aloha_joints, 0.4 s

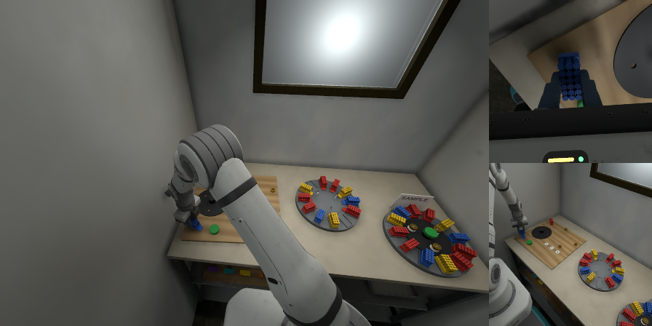R joints -50 48 99 0 33 -21, 419 426 65, 0 0 -100, 95 -32 0, 25. Torso joints 589. Base. Camera 6 159 807, 73 7 -67, 10 -99 0
[-0.872, 0.842, 1.723, -0.004, 0.578, -0.368, 0.22, 0.589, 0.000, 0.000, 0.000]

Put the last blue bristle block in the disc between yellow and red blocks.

[-0.714, 0.743, 1.829, -0.038, 0.573, -0.416, 0.15, 0.589, 0.000, 0.000, 0.000]
